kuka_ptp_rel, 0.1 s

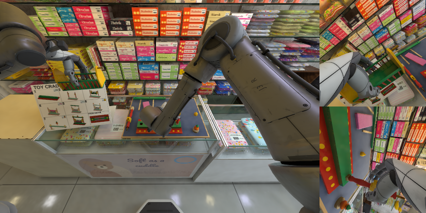R joints 111 18 -127 119 63 -94 95, 577 -100 1008, 13 -85 -51, 98 19 -6, 42, tips 14 21 134, 26 79 135, 6 79 135, -11 44 68. L joints 53 80 -23 128 73 -94 60, 577 361 1236, -1 0 -100, -100 -9 1, 50, tips 13 -17 134, 27 -87 135, 7 -81 135, -11 -47 60. Torso joints 776. Base. Head 0 43. Camera 139 3 1480, 73 0 -68, 0 -100 0

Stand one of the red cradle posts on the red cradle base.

L: GRIP(35.6)
